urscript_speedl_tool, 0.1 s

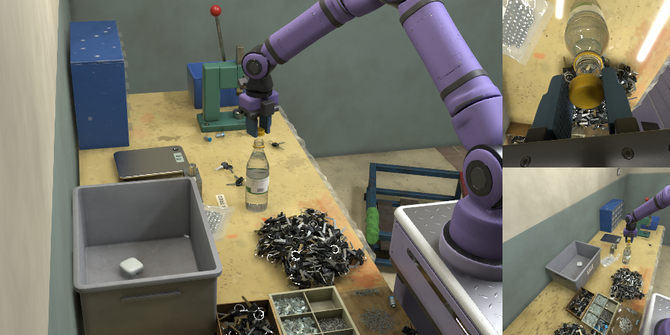R 44 812 1651, 2 100 0, 81 -1 58, 30. Camera 1060, 2 49 87, 100 -3 0

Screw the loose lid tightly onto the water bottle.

speedl(in_tool([0.006, 0.011, 0.062, 0.00, 0.00, 0.00]), a=5)
rq_move(199)
